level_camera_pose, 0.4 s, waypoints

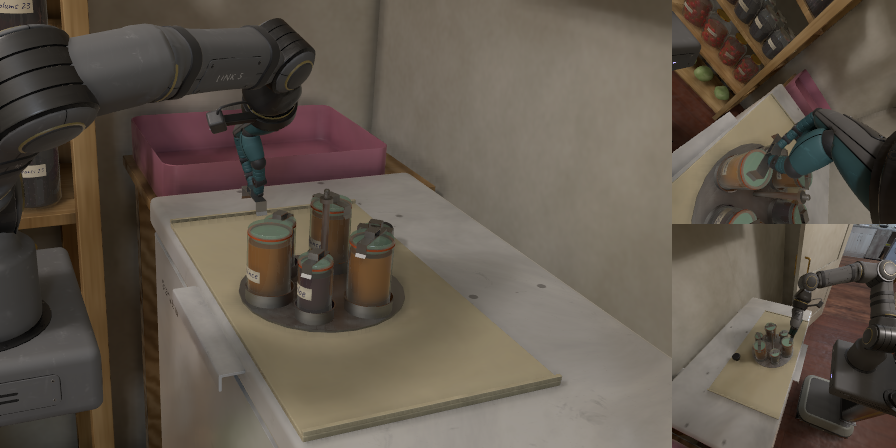R -84 386 1037, 11 99 4, -38 0 92, 6, tips 13 26 104, 13 52 105, 6 38 53. Base. Camera 562, 2 39 92, 100 -5 0
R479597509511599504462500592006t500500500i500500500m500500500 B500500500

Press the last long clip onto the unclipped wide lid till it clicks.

R484601511511599504462500593000t501510497i502490497
